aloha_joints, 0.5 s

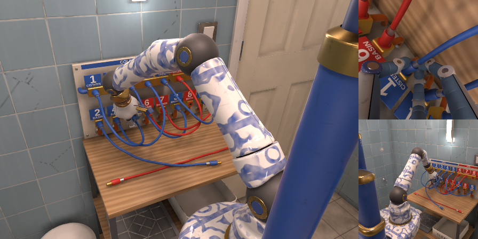R joints -5 45 15 82 -51 49 -54, 675 50 83, 37 -35 -86, -11 91 -41, 7, tips 0 -23 144, 6 2 146, -3 3 146. Torso joints 462. Base. Camera -171 389 675, 70 -46 -54, -52 -85 4
[-0.089, 0.781, 0.259, 1.434, -0.885, 0.848, -0.939, 0.05, 0.000, -0.023, 0.144, 0.006, 0.002, 0.146, -0.003, 0.003, 0.146, 0.462, 0.000, 0.000, 0.000]

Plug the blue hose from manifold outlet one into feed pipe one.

[-0.067, 0.759, 0.289, 1.481, -0.927, 0.832, -0.913, 0.34, 0.000, 0.012, 0.121, -0.037, -0.021, 0.092, 0.038, -0.021, 0.091, 0.462, 0.001, 0.000, -0.001]
